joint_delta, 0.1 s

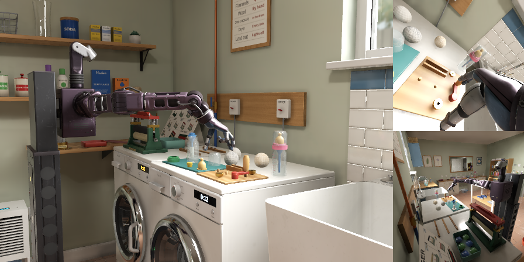R joints 123 86 -122 53 104 -57 -22, 415 -654 970, 0 0 -100, 96 -27 0, 81, tips 13 -10 103, 20 89 104, 5 89 106, -8 34 59, -18 32 57. Torso joints 618. Base. Camera -329 -1773 1157, 50 86 -9, 86 -50 0

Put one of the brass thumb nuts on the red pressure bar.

R499500500499502501499500t500502501i500498501m501498499r500500498l500501494 B500500500
